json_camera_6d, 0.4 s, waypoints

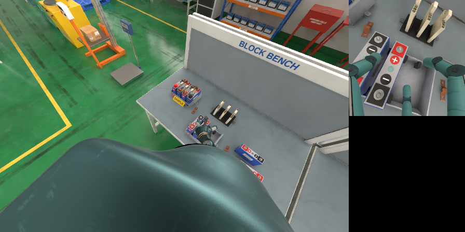R 225 87 800, 44 -11 89, 70 67 -26, 86, tips 0 -64 152, 39 22 152, -39 22 153. Base. Camera 869, 0 -49 -87
{"arm": {"position": [0.225, 0.087, 0.800], "rotation": [0.566, -0.736, -0.372, 0.696, 0.668, -0.262], "gripper": 0.086, "thumb": [0.000, -0.064, 0.152], "index": [0.039, 0.022, 0.152], "middle": [-0.039, 0.022, 0.153]}, "base": [0.000, 0.000, 0.000]}

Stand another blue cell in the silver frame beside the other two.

{"arm": {"position": [0.289, 0.112, 0.758], "rotation": [0.691, -0.542, -0.477, 0.413, 0.839, -0.354], "gripper": 0.077, "thumb": [0.000, -0.049, 0.152], "index": [0.039, 0.022, 0.152], "middle": [-0.039, 0.022, 0.153]}, "base": [0.000, 0.000, -0.001]}
